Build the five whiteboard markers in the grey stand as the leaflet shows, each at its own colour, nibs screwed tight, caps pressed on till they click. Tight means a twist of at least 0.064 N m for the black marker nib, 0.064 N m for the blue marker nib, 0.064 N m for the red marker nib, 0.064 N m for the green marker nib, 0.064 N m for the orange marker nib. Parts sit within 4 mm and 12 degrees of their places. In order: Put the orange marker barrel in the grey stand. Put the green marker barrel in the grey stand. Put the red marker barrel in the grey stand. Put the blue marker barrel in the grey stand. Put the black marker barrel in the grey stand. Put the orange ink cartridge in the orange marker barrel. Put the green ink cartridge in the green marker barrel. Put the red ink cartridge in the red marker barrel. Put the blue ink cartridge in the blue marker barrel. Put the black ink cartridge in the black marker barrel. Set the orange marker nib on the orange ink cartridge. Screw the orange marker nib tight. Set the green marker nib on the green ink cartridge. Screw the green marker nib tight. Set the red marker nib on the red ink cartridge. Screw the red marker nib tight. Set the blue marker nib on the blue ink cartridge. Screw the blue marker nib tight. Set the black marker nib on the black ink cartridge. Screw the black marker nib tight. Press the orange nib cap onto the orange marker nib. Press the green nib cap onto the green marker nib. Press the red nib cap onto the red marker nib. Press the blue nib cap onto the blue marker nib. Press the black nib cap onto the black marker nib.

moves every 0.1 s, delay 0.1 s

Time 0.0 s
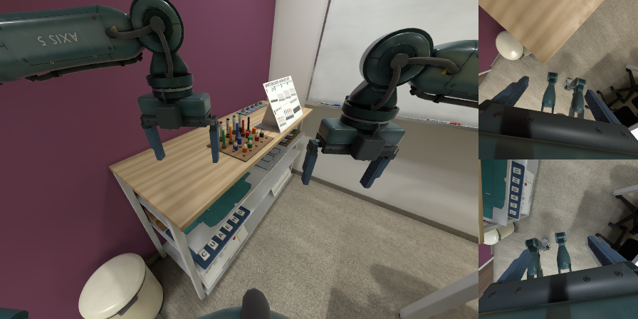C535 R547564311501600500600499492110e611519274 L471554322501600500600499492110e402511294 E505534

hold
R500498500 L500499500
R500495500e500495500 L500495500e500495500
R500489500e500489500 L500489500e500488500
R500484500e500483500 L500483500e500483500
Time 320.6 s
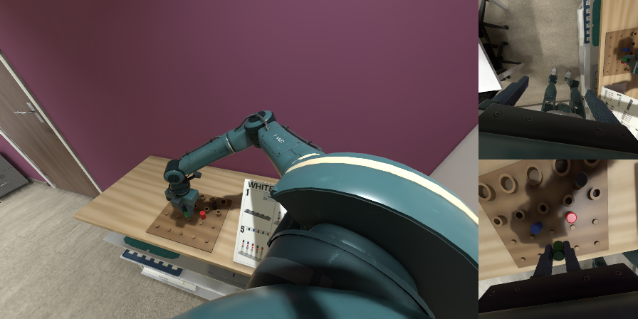C536 R447640346499600500596501470021e514554352 L404555257501600500561499579110e390511184 E448536

R530450516
R543463523e549482501
R552478527
R556489529
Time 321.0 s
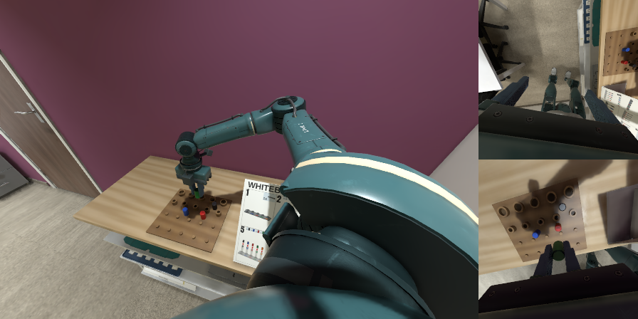C536 R462620354499600501595501470021e531545354 L404555257501600500561499579110e390511184 E448536

R559495528
R560497526
R561497523
R562496520
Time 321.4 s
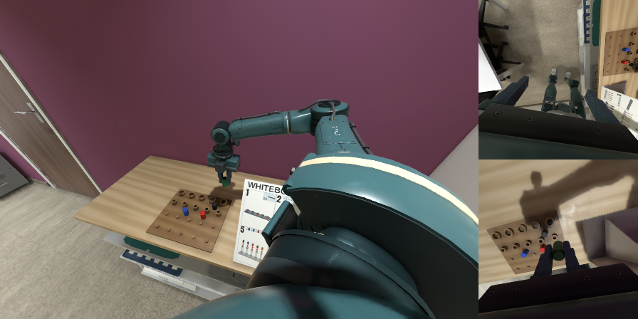C536 R484618364500600500595500470021e556546349 L404555257501600500561499579110e390511184 E448536

R563496517
R563497514
R564497511
R564496509
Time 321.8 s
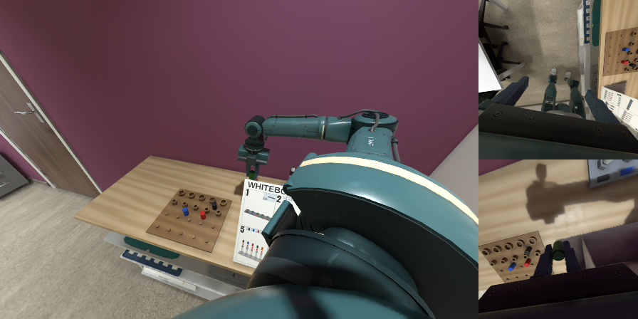C536 R514616373500600500595501470021e577549337 L404555257501600500561499579110e390511184 E448536

R564496507e532509465
R564497506e528510465
R564497506e523509467
R565497505
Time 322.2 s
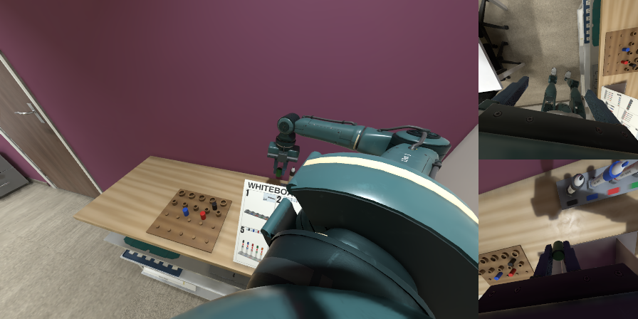C536 R539615376500600500595500470021e592553322 L405555257501600500561499579110e390511184 E448536

R565496504
R564496505
R564496505e509502481
R565497505e506504486
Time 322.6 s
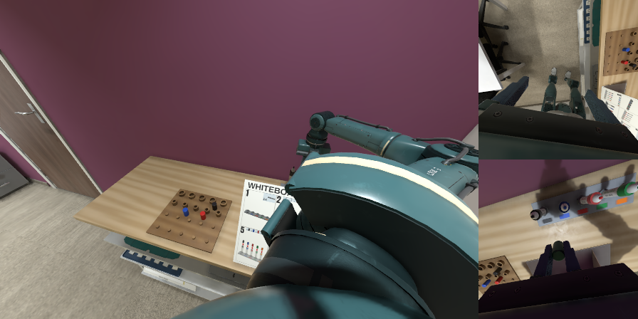C536 R567613378500600500595500470021e599555310 L404555257501600500561499579110e390511184 E448536

R565497505
R564497505
R561500505
R555504505
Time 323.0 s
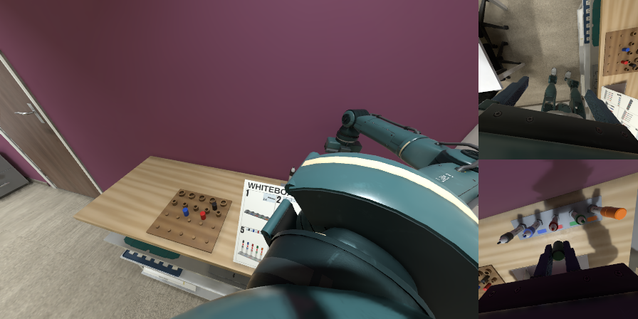C536 R595612380500600499595500470021e601555305 L404555257501600500561499579110e390511184 E448536

R537509504
R518513502
R505510502
hold
